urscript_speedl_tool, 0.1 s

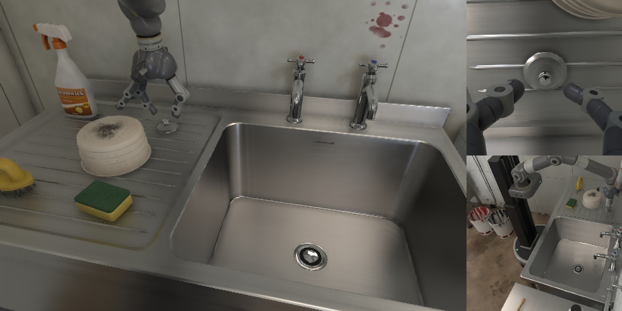R -200 393 776, 2 100 6, -95 0 31, 46, tips 0 -36 176, 30 121 161, 0 33 178, -30 121 161. Camera 734, -1 58 81, 100 1 0

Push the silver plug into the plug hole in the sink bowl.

speedl(in_tool([0.001, 0.006, 0.051, 0.00, 0.00, 0.00]), a=5)
rq_move(192)
set_thumb([0.000, 0.039, -0.012])
set_index([0.000, -0.015, 0.014])
set_middle([0.000, -0.065, -0.018])
set_ring([0.000, -0.015, 0.014])
